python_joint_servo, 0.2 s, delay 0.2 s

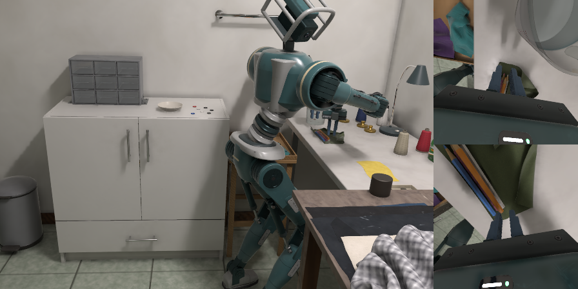R joints 71 -4 -89 82 71 -90 28, 384 106 809, 0 -1 -100, 84 -54 0, 17. L joints 81 65 -94 110 -98 80 -62, 418 304 835, 0 0 -100, 95 -30 0, 18. Torso joints 348. Base. Camera -842 -1400 1416, 36 87 -35, 93 -37 4
right.servo_j([1.243, -0.062, -1.547, 1.433, 1.245, -1.577, 0.494])
right.gripper.move(0.017)
left.servo_j([1.413, 1.134, -1.641, 1.917, -1.706, 1.391, -1.083])
left.gripper.move(0.018)
torso.move(0.348)
base.move(0.000, 0.000, 0.000)

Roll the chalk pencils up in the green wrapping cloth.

right.servo_j([1.251, -0.085, -1.510, 1.288, 1.239, -1.568, 0.540])
right.gripper.move(0.021)
left.servo_j([1.426, 1.127, -1.630, 1.889, -1.689, 1.407, -1.107])
left.gripper.move(0.022)
